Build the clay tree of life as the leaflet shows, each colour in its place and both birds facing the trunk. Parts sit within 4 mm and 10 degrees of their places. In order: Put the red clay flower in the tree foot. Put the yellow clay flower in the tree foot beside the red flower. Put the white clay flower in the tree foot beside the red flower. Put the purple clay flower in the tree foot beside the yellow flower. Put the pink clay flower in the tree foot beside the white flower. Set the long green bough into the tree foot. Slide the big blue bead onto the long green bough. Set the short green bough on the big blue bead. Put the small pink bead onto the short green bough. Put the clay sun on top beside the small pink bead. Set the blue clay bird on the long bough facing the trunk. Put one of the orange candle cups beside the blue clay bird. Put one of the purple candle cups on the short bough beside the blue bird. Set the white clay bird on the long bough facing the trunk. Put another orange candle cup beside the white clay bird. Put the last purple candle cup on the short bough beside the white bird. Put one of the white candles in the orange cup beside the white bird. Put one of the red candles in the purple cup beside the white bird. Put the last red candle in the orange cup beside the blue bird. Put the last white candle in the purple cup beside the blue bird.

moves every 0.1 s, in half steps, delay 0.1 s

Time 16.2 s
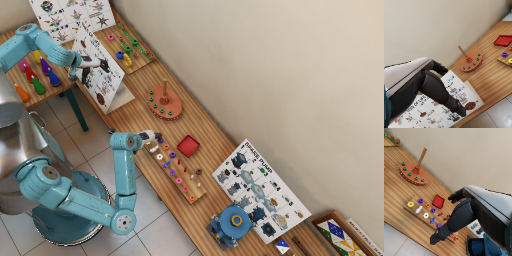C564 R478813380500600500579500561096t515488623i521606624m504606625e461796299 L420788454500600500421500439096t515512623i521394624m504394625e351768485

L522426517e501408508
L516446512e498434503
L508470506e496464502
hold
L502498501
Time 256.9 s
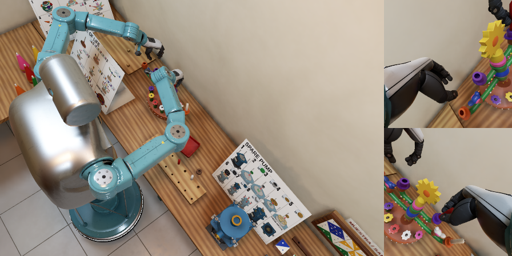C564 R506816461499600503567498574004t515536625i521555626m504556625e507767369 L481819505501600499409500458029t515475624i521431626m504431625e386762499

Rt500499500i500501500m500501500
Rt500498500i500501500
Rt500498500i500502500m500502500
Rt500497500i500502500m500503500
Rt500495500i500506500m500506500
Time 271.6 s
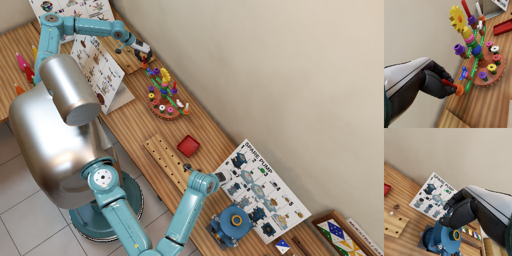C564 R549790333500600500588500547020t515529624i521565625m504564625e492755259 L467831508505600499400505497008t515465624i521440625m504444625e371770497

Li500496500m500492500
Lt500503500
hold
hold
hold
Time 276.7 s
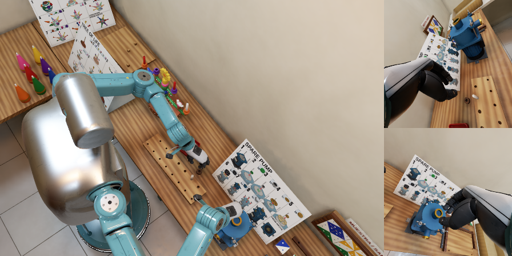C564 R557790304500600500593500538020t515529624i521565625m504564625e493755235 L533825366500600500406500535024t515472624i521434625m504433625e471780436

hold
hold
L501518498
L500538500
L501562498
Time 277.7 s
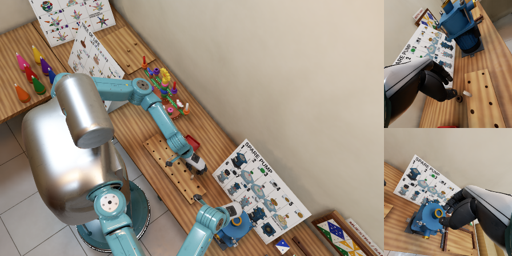C564 R557790304500600500593500538020t515529624i521565625m504564625e493755235 L533850365499600500406500535024t515472624i521434625m504433625e467793431

L500566500
L498544499
L500520500
L500506500
hold
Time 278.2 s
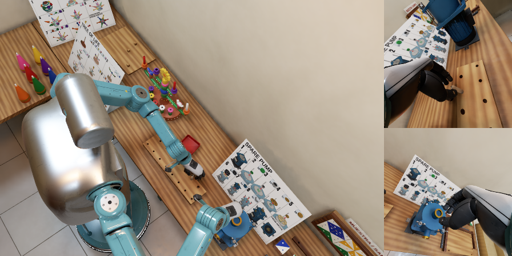C564 R557790304500600500593500538020t515529624i521565625m504564625e493755235 L533863364500600500407500536024t515472624i521434625m504433625e465798428

hold
hold
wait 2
L502512501
L501524503
L499532502
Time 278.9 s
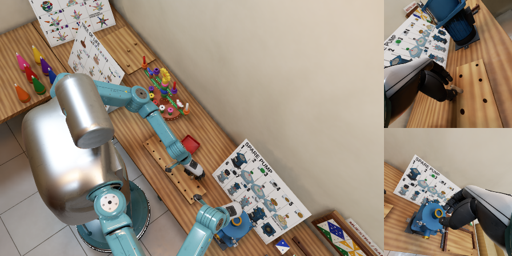C564 R557790304500600500593500538020t515529624i521565625m504564625e493755235 L533866365500600500407500536024t515472624i521434625m504433625e465799427

L500536500
L500534500e486522482
L500526500e486522484
L498514499
hold
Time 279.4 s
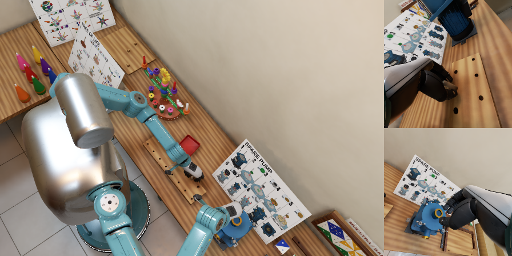C564 R557790304500600500593500538020t515529624i521565625m504564625e493755235 L533873365500600500407500536024t515472624i521434625m504434625e462803424

L500500500
L502500501499498502500t500496500i500503500m500503500
Lt500494500i500505500m500505500
L500500500500500500500i500505500m500505500
Lt500495500i500505500m500505500
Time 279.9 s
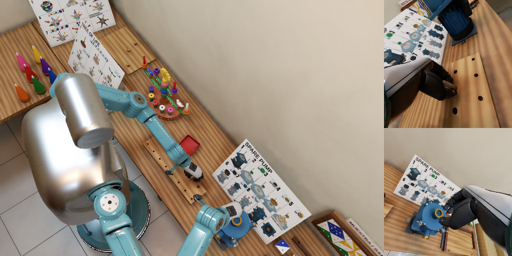C564 R557790304500600500593500538020t515529624i521565625m504564625e493755235 L533873365500600500407500536014t515467624i521439625m504438626e462803424

Lt500496500i500505500m500505500
Lt500496500i500505500m500505500
Lt500495500i500506500m500506500
Lt500500499i500501500m500506500
Lt500500499m500506499
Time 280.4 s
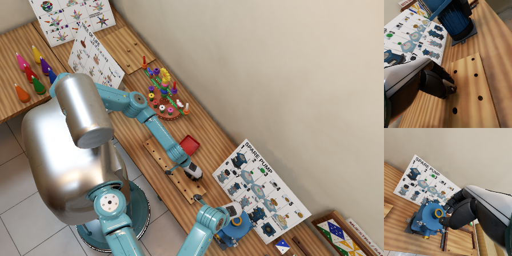C564 R557790304500600500593500538020t515529624i521565625m504564625e493755235 L533873365500600500407500536006t515465625i521443626m504446626e462803424

Lt501494498i499505498m500500499
hold
Lt501493499
hold
Lm500501500
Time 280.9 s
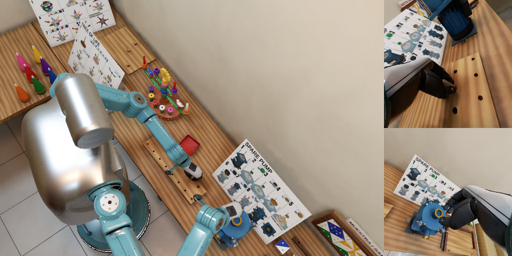C564 R557790304500600500593500538020t515529624i521565625m504564625e493755235 L533873365500600500407500536004t515464625i521443626m504445625e462803424

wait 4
L501502498
hold
hold
hold
L500480500
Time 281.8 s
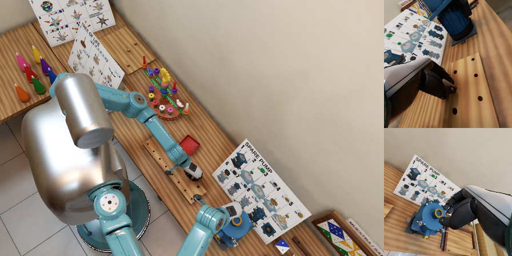C564 R557790304500600500593500538020t515529624i521565625m504564625e493755235 L533873365500600500407500536004t515464625i521443626m504445625e462803423

L499458502
L497442510
L492438521500498500500
L482438547500496500500
L475442570500494500500e482478582
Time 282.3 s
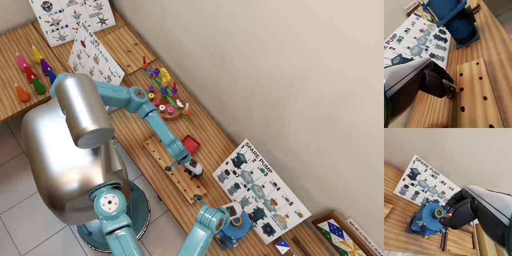C564 R557790304500600500593500538020t515529624i521565625m504564625e493755235 L531859370500600500406500534004t515464625i521443626m504445626e462799434

L468446583500492500500e476474586
L468446584499492502500
L468446584499492502500
L468446584499492502500
L468446584501492503500
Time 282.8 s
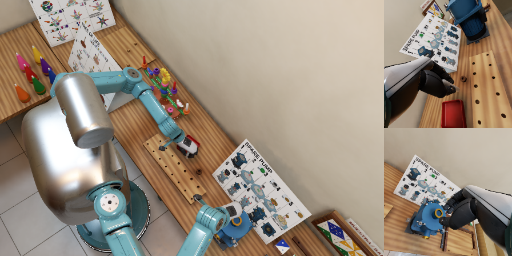C564 R557790304500600500592500538020t515529624i521565625m504564625e493755235 L523845390501600499404501528004t515464625i521443626m504445625e452793456

L468446584501492503500
L468444584500492500500e452458566
L468446584500492500500
L468446584499492502500
L468446584501492503500
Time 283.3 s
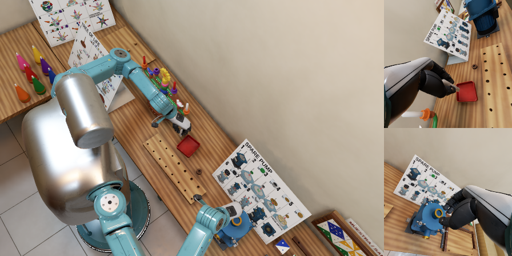C564 R557790304500600500592500538020t515529624i521565625m504564625e493755235 L514829414500600499402501520004t515464625i521443626m504445626e438783472

L468444584502492501500
L468444584500492500500
L468446584499492502500
L468446584499492502500
L468446583500492500500e436458522
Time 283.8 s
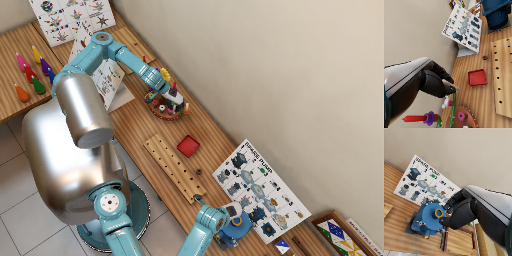C564 R557790304500600500592500538020t515529624i521565625m504564625e493755235 L504814437500600499401500513004t515464625i521443626m504445625e420772482

L468446583500492500500e436458518
L468446584501492503500e437462514
L468446584501492503500
L469446585500492500500
L468446584500492500500
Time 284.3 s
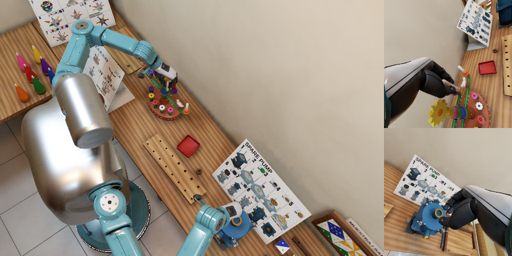C564 R557790304500600500593500538020t515529624i521565625m504564625e493755235 L496801457500600500400500506004t515464625i521443626m504445626e404763485

L468444584500492500500
L468446584500492500500
L467456586502492501500
L468474584502492501500
L475514565500494500500
